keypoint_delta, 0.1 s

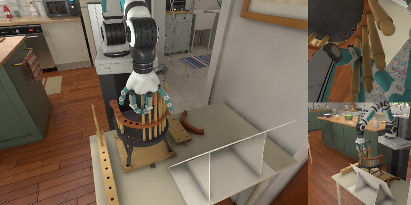R -37 355 462, -3 100 0, -16 0 -99, 2, tips 0 -10 145, 89 -29 145, 4 5 144, -7 7 145, -89 -29 145. Base. Camera 662, 0 58 82, 100 0 0

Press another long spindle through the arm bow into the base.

R500495499502500512499500490t499526480i500500500m490484488r514478482l500500500
